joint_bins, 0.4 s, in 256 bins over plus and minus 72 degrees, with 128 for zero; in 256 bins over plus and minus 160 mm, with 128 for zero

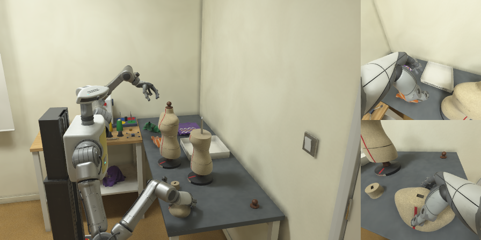R joints 9 40 -11 133 54 -75 52, 519 -203 32, -11 59 -80, 99 9 -7, 89, tips 10 -3 134, 25 100 136, 7 105 135, -11 105 131. L joints 143 134 -100 115 -88 85 -116, 404 494 405, 39 -41 -82, -72 -69 1, 59, tips 12 -13 134, 25 -89 136, 7 -88 135, -11 -43 71. Torso joints 596. Base. Camera 362 -1572 985, 10 93 -34, 99 -11 0

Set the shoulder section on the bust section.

141 132 130 134 135 117 141 182 128 129 128 127 127 127 128 127 128 128 128 128 128 128 128 128 128 128 128 146 128 128 128 128 128 128 128 128 128 128 128 128 128 128 128 128
